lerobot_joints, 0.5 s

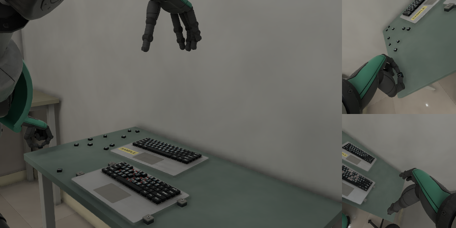R joints 10 123 29 115 113 -72 39, 418 -264 454, 0 0 -100, 100 0 0, 96, tips 15 -12 123, 21 106 124, 4 106 125, -13 107 122, -28 104 102. L joints 56 101 -86 124 35 -28 59, 380 400 28, 2 1 -100, -100 -1 -2, 4, tips 18 -32 107, 19 -58 109, 7 -44 70, -10 -40 62, -21 -39 57. Torso joints 269. Base. Camera -89 -810 500, 67 69 -26, 72 -69 2
{"right_j1.pos": 10.3, "right_j2.pos": 123.3, "right_j3.pos": 29.2, "right_j4.pos": 115.1, "right_j5.pos": 113.0, "right_j6.pos": -72.0, "right_j7.pos": 38.8, "right_grip.pos": 100, "right_thumb_x.pos": 14.9, "right_thumb_y.pos": -12.0, "right_thumb_z.pos": 123.1, "right_index_x.pos": 21.1, "right_index_y.pos": 105.6, "right_index_z.pos": 124.2, "right_middle_x.pos": 3.9, "right_middle_y.pos": 106.3, "right_middle_z.pos": 125.3, "right_ring_x.pos": -12.6, "right_ring_y.pos": 106.7, "right_ring_z.pos": 121.6, "right_little_x.pos": -28.1, "right_little_y.pos": 104.4, "right_little_z.pos": 102.2, "left_j1.pos": 55.7, "left_j2.pos": 101.0, "left_j3.pos": -86.1, "left_j4.pos": 124.0, "left_j5.pos": 35.0, "left_j6.pos": -28.0, "left_j7.pos": 59.0, "left_grip.pos": 4, "left_thumb_x.pos": 18.1, "left_thumb_y.pos": -32.0, "left_thumb_z.pos": 107.0, "left_index_x.pos": 18.7, "left_index_y.pos": -58.4, "left_index_z.pos": 108.8, "left_middle_x.pos": 6.5, "left_middle_y.pos": -43.6, "left_middle_z.pos": 70.2, "left_ring_x.pos": -9.5, "left_ring_y.pos": -40.4, "left_ring_z.pos": 62.1, "left_little_x.pos": -21.5, "left_little_y.pos": -38.9, "left_little_z.pos": 56.7, "t1.pos": 269.0, "forward.pos": 0.0, "left.pos": 0.0, "turn_left.pos": 0.0}

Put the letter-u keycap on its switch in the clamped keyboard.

{"right_j1.pos": 10.4, "right_j2.pos": 123.2, "right_j3.pos": 29.2, "right_j4.pos": 115.1, "right_j5.pos": 113.0, "right_j6.pos": -72.1, "right_j7.pos": 38.8, "right_grip.pos": 100, "right_thumb_x.pos": 14.9, "right_thumb_y.pos": -12.0, "right_thumb_z.pos": 123.1, "right_index_x.pos": 21.1, "right_index_y.pos": 105.6, "right_index_z.pos": 124.2, "right_middle_x.pos": 3.9, "right_middle_y.pos": 106.3, "right_middle_z.pos": 125.3, "right_ring_x.pos": -12.6, "right_ring_y.pos": 106.7, "right_ring_z.pos": 121.6, "right_little_x.pos": -28.2, "right_little_y.pos": 104.3, "right_little_z.pos": 102.2, "left_j1.pos": 54.9, "left_j2.pos": 85.5, "left_j3.pos": -76.4, "left_j4.pos": 124.1, "left_j5.pos": 52.2, "left_j6.pos": -34.5, "left_j7.pos": 29.4, "left_grip.pos": 1, "left_thumb_x.pos": 17.4, "left_thumb_y.pos": -32.9, "left_thumb_z.pos": 106.4, "left_index_x.pos": 18.6, "left_index_y.pos": -54.4, "left_index_z.pos": 106.7, "left_middle_x.pos": 6.5, "left_middle_y.pos": -43.6, "left_middle_z.pos": 70.0, "left_ring_x.pos": -9.6, "left_ring_y.pos": -40.4, "left_ring_z.pos": 62.6, "left_little_x.pos": -21.5, "left_little_y.pos": -39.9, "left_little_z.pos": 56.1, "t1.pos": 269.0, "forward.pos": 0.0, "left.pos": 0.0, "turn_left.pos": 0.0}
